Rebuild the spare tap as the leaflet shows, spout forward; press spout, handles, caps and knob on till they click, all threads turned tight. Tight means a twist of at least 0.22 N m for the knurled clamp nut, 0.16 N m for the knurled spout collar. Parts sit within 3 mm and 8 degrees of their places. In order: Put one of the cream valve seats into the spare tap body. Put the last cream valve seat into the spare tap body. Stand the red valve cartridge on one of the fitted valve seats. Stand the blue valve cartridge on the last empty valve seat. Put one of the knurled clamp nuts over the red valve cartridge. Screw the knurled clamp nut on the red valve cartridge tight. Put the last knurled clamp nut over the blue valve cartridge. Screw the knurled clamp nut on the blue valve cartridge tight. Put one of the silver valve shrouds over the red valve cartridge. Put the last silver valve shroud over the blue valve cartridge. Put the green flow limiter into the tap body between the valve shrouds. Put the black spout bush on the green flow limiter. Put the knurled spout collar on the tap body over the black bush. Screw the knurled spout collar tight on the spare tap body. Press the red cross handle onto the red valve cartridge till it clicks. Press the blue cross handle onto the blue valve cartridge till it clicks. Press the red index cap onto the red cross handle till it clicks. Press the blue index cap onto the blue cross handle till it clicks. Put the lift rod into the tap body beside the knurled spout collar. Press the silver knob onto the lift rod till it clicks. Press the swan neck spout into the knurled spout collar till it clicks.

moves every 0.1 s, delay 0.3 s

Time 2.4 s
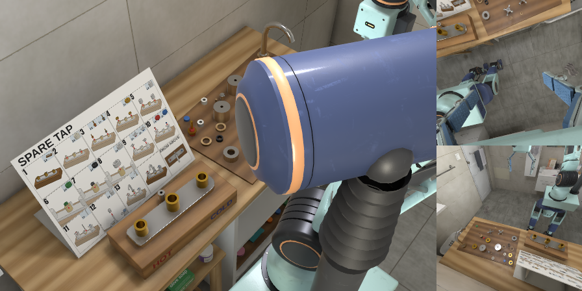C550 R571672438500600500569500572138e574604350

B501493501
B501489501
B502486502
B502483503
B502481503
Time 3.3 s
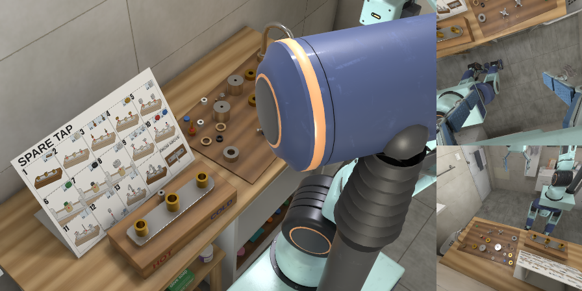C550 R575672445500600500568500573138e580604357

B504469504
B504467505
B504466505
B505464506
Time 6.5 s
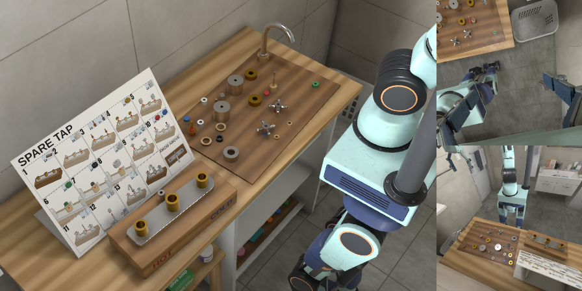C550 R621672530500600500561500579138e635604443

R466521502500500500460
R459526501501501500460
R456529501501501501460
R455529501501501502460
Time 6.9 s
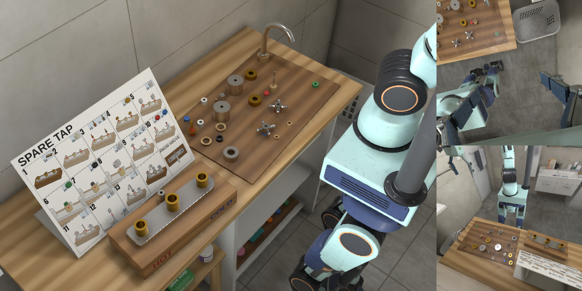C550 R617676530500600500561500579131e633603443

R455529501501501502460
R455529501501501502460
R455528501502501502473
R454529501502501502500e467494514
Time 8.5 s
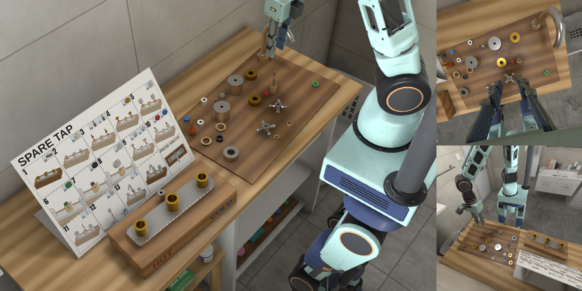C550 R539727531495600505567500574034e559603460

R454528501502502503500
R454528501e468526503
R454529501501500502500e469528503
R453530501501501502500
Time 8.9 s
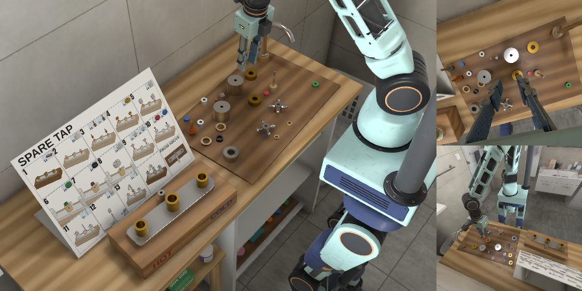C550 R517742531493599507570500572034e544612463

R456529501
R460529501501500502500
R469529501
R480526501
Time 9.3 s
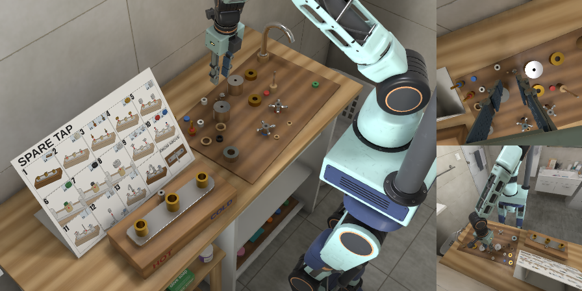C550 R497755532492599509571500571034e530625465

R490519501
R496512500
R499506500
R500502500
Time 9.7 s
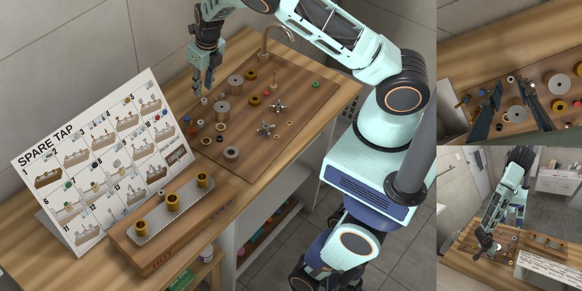C550 R486766532491599509571500571034e521637467

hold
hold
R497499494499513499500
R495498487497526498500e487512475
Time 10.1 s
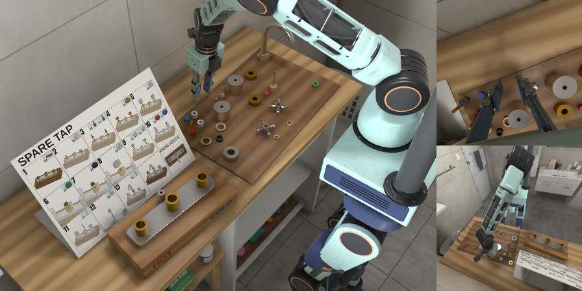C550 R486770532490599510571500571034e520639468

R494497484496534497500
R494497487496539497500
R495498488495541498500
R494499487495540499500
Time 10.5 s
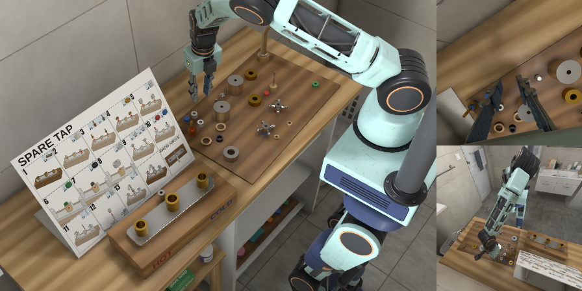C550 R484769528495599509587500550034e518641463

R494499486495534500500
R494500486496526501500e497506491
R496504491498515501500
R498507496
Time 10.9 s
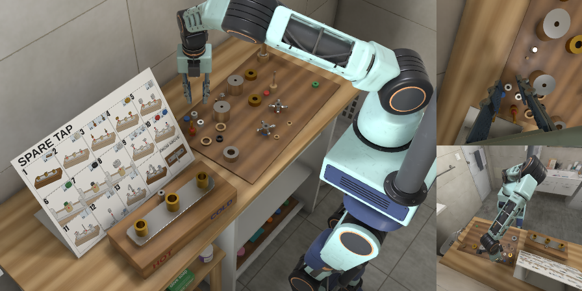C550 R482768523501600503600500492034e514648456

R500505500
hold
hold
hold
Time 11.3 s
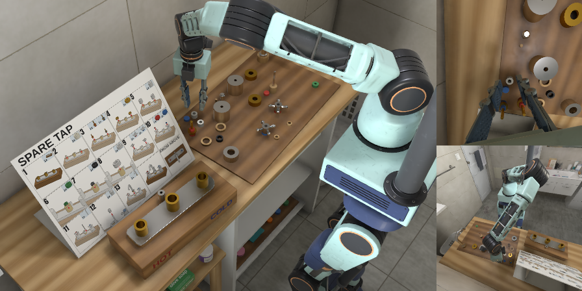C550 R480770519500600500596500473034e512650454

R499500499500516500500
R499500498500533500495
R499500497500539499500
R499500498500538500500e496510490
R499500498500533500500
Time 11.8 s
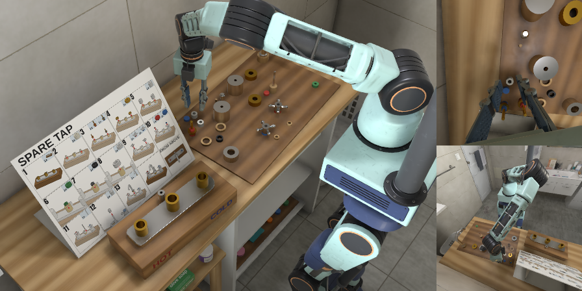C550 R480770519500600500593500464034e512651453

R500501497500525500500
R499500498500514500500
hold
hold
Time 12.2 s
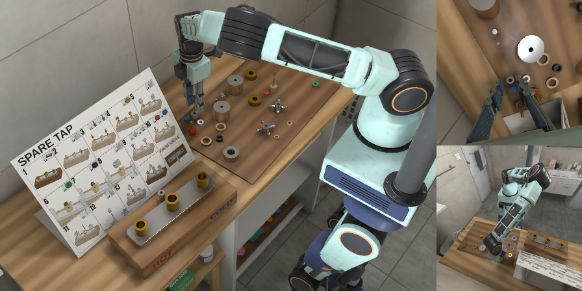C550 R480770518500600500560500420029e511654449

hold
R500509500
R500517500
R500517500
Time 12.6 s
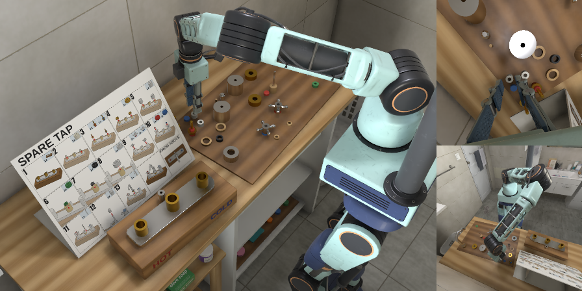C550 R480770518500600500550500413029e510655449

R500511500
R500506499
R500502500
hold
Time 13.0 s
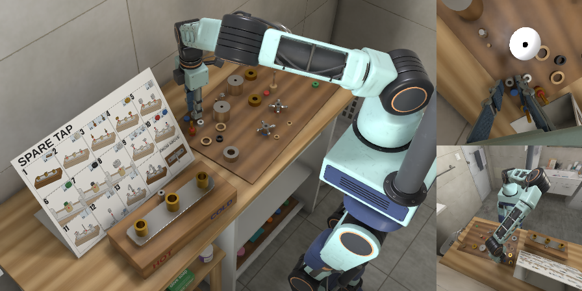C550 R480775518500600500550500413029e509658450

R500500500500500500480
hold
hold
hold
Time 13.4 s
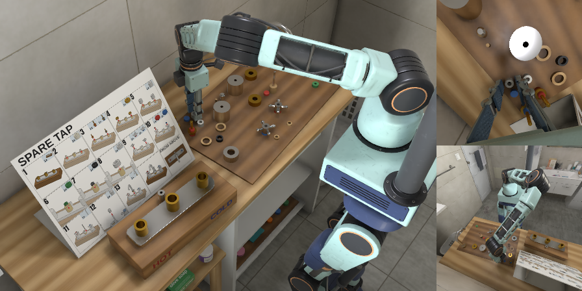C550 R480777518500600500550500413029e509659450

hold
hold
hold
hold
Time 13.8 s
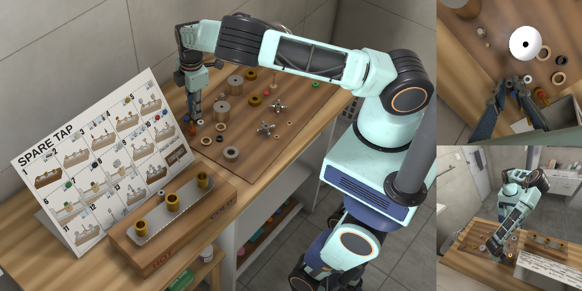C550 R480777518500600500550500413018e509659450

R500487500
R501472500e505485492
R501458497500497500500e508477489
R502451494500494500500e512470487
R504449487500489499500e515467484
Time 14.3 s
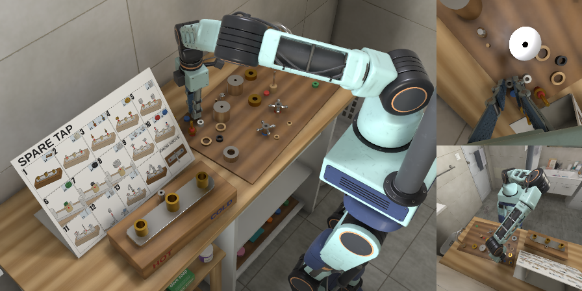C550 R480775518500600500550500413017e510657450

R506453479500483499500e518467480
R506469465500479499500
R505485453499476499500
R498494447499474499500
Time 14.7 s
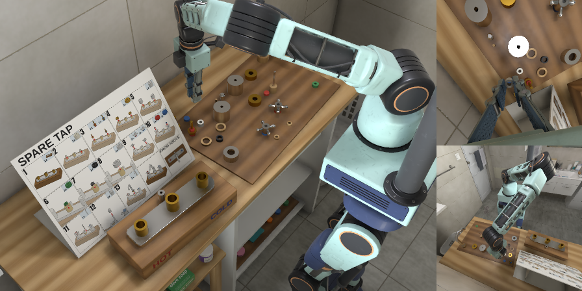C550 R481754515499600501558501419017e515645444

R491496446500474499500
R487496447500474499500e515491472
R485496448499474500500e513494476
R482497448499474500500
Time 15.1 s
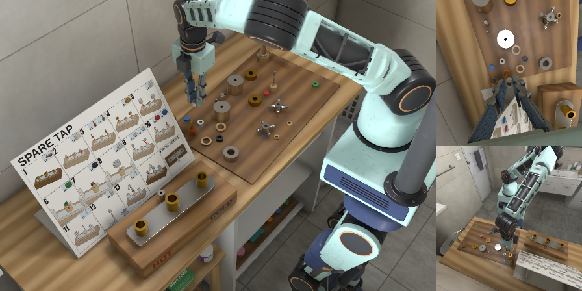C550 R482745496499600500583500444017e524632431

R481496449500474500500
R481496449500474500500
R481496449499475500500
R481496449499475500500e506502485
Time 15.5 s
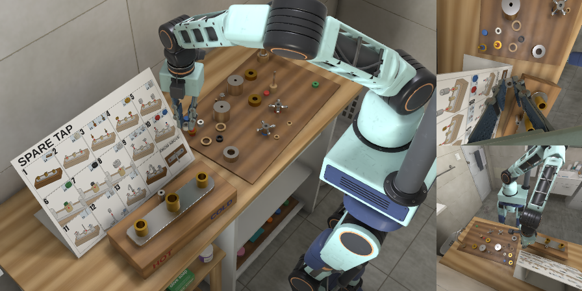C550 R476743473500600500598500481017e530629420

R481496449499474500500e505504485
R482496450500474500500
R481496449500475501500
R481497449499477500500
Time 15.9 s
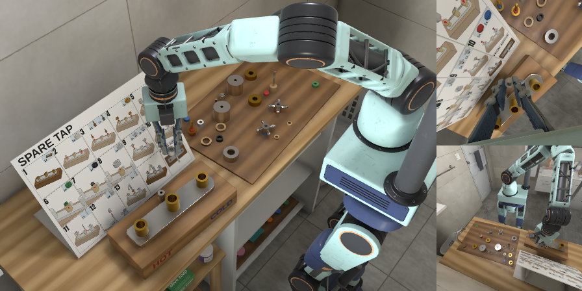C550 R467741450500600500598500520017e534629413

R481499450499479500500
R481504452499484501500e495517486
R483510454500489501500e494521485
R488517466500494500500e492520490
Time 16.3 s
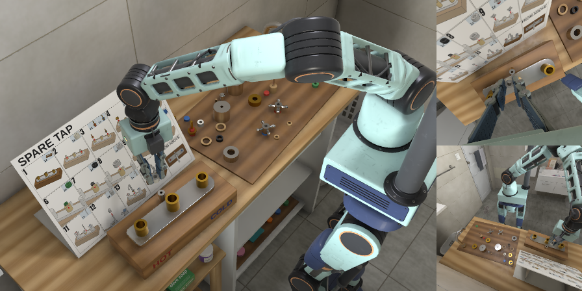C550 R459740427500600500583499556017e535632408

R492522479e492518493
R496520491
R498514498499500501500
R500507501
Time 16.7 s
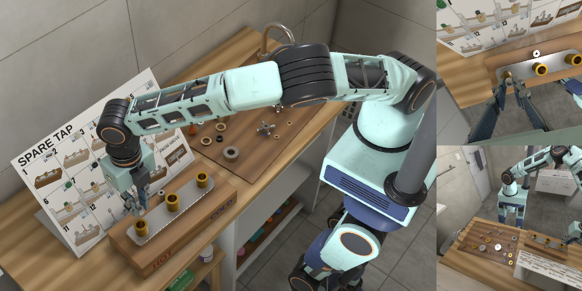C550 R452744408501600501571499570017e532640402

hold
hold
R502501502
R503503503
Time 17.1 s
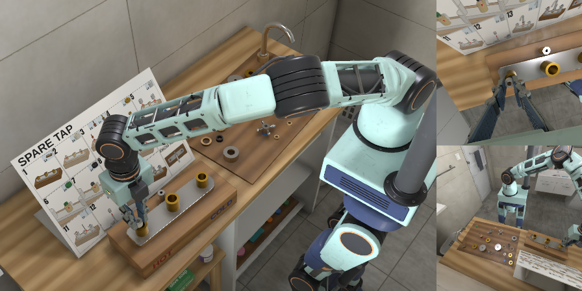C550 R451751406500600500571500570017e530644401

R502503502
R501502501
R500502501
R500503500
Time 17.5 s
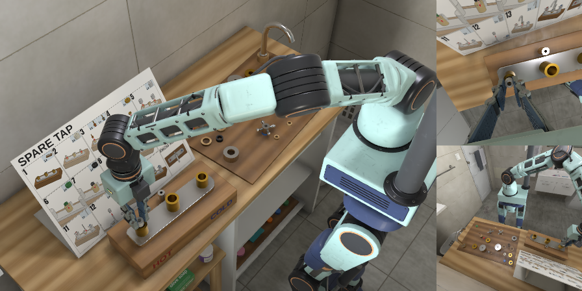C550 R451751407500600500571500570017e531643401

R500504500
R500504500
R500503500
hold
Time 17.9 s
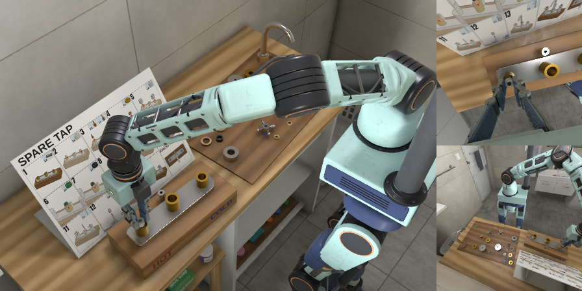C550 R452752407500600500571500570017e530644401

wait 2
R500501500
R500502500500500500514
R500502500
hold
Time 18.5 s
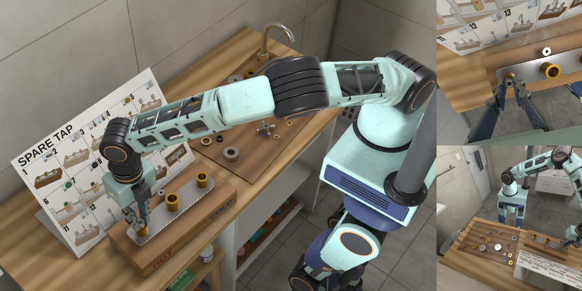C550 R452753407500600500571500570017e530644401

hold
R500498501
R502489505
R506480511500499500503
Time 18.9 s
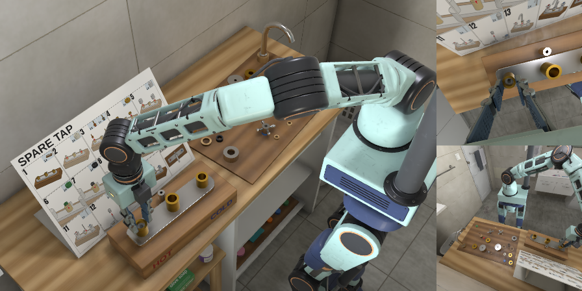C550 R452754407500600500571500570032e530645401

R515482526500497500500
R522489540500495500500
R525495547500490500500e509476516
R526499548500486499500
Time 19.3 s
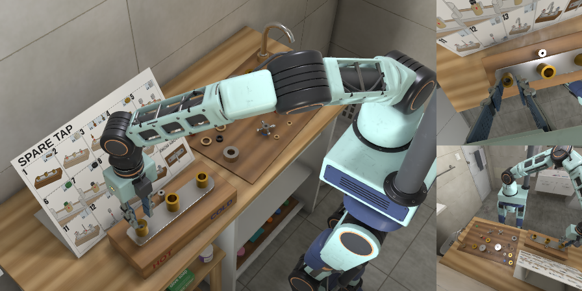C550 R453750409500600500571500571032e532641402

R526502548500484499500
R525502549501483500500
R523502550501483500500
R521502550500483499500e498489527
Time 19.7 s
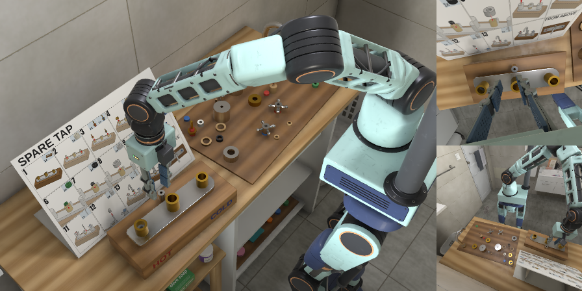C550 R463747429500600500560501580035e535630410

R518502551500482499500
R516502552501482500500
R514502553501482500500
R513502553500482499500
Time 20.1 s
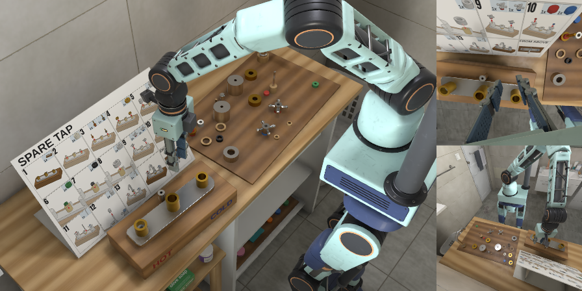C550 R474748451500600499537501593035e536622422

R510502554500483500500e493501532
R508503555501483500500
R507507554501483500500
R507513551500484500500
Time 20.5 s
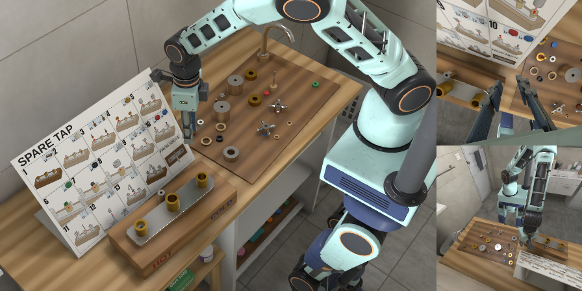C550 R480749474500600500510500599035e534620437

R506523546500487500500
R505530537501491500500
R503533523501495500500
R501531511
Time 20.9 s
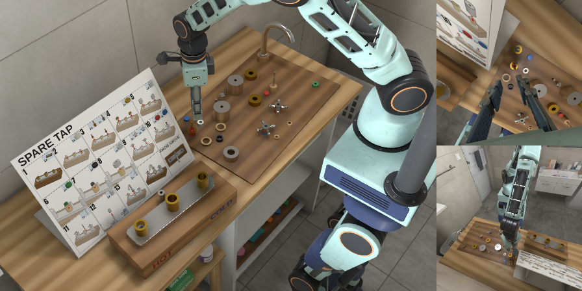C550 R483752497500600499485501599035e530623453

R500523504
R500515500e494508501
R501507500e497504499
Re500501499
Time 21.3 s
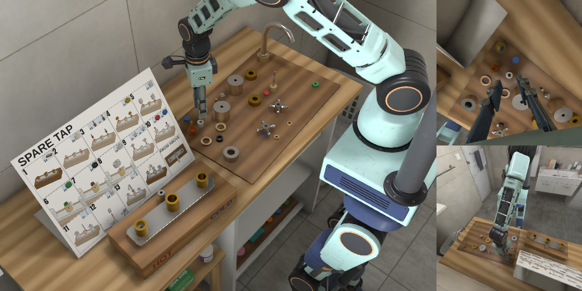C550 R485766509501600500476501597035e524632464

hold
hold
R498509498
R497517498
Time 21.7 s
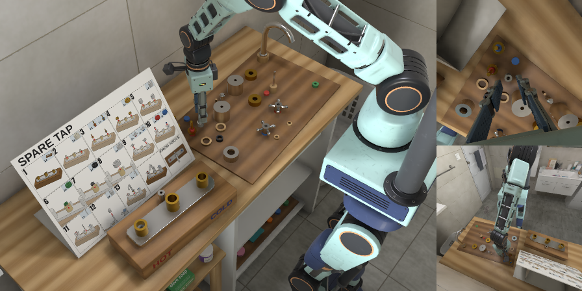C550 R485770509500600500476500597035e523634464

R498517499
R499512499
R500506499
hold
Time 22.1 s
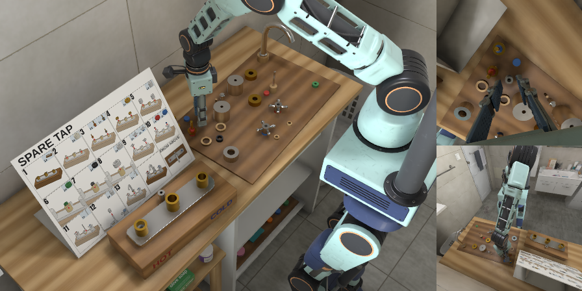C550 R485772508500600500476500597035e521636465

hold
R500500501500500501474
hold
R500500500
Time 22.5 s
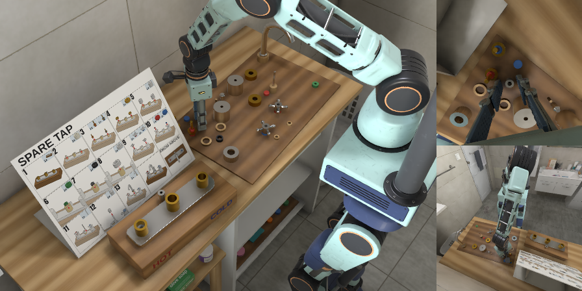C550 R484777508501600500476500597035e520639466

hold
hold
hold
hold
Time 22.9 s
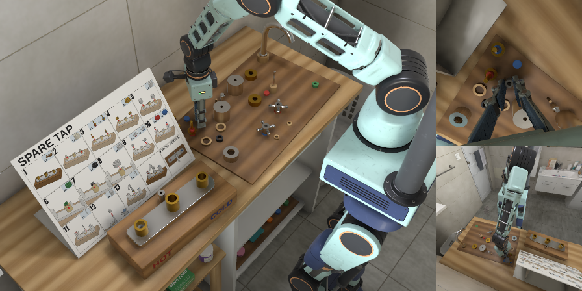C550 R484777508500600500476500597018e521638466

hold
R501488498
R503477493
R508472480500505499500
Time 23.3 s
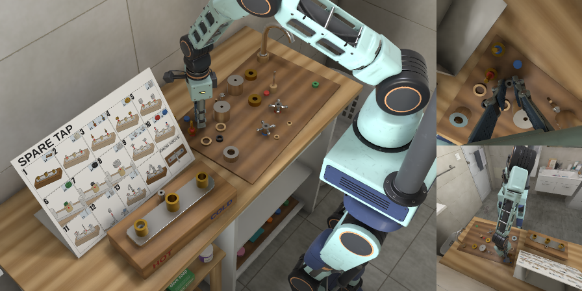C550 R484777508500600500476500597017e521638466

R512473466500511499500e513474468
R514476457500517499500e515476462
R514480455499523499500e516479461
R512482453499527499500e517482460
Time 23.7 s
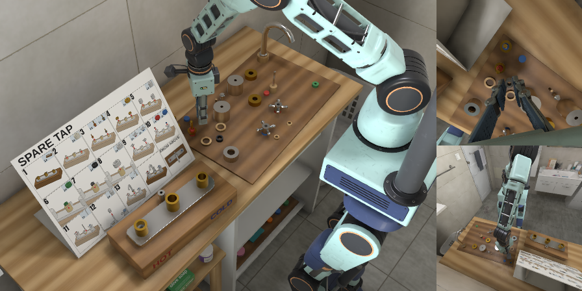C550 R487767502499600500481500598017e524631462

R509483452499527499500e517485460
R505483452500527499500
R500483452500526499500
R496483451499527499500
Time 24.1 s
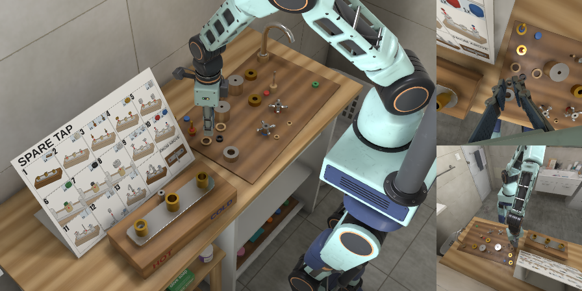C550 R492758482500600500517500599017e532621445

R493484452499526500500
R490485454500522500500
R489488457500517500500e512503469
R491498465499510500500
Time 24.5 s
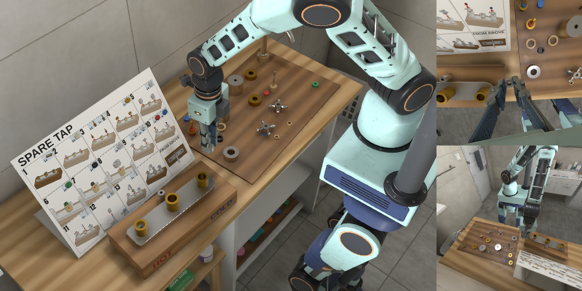C550 R492750461500600500555500584017e540617427

R494508475499504500500
R496512488
R498510497
R500506500500500500500
